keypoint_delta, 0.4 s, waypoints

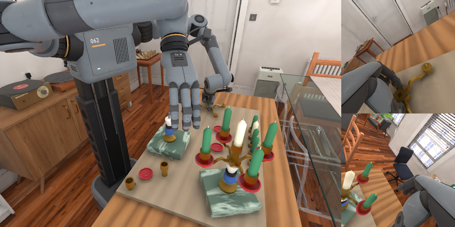R 32 227 381, -1 100 0, 14 0 -99, 96, tips 17 -13 122, 29 106 123, 6 107 125, -18 107 121. L 218 534 934, 1 100 1, 0 1 -100, 16, tips 13 -22 123, 25 -65 124, 6 -44 70, -13 -41 62. Base. Camera 567, -1 53 85, 100 1 0

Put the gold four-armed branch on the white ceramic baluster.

R500500500 L497493496499500516500500485t508464487i497535482m500500495r500500497 B500500500
